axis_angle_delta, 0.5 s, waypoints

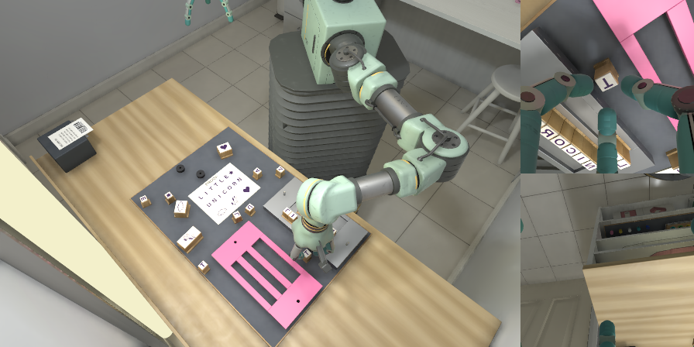R 423 -158 236, 0 0 -100, 0 100 0, 142, tips 0 -82 147, 71 41 147, -71 41 147. L 232 648 70, 0 0 -100, 83 56 0, 29, tips 0 22 147, 20 -11 146, -19 -11 147. Base. Camera 383 967 882, -6 -57 -82, -99 13 -1

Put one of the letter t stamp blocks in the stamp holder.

right position: 0.0 0.0 0.0; rotation: 0.78 -0.61 -0.12 0.1
left position: 0.0 0.0 -2.5; rotation: -0.09 0.49 0.86 0.3; gripper: 2.9; thumb: 0.0 0.0 0.0; index: 0.0 0.0 0.0; middle: 0.0 0.1 0.0
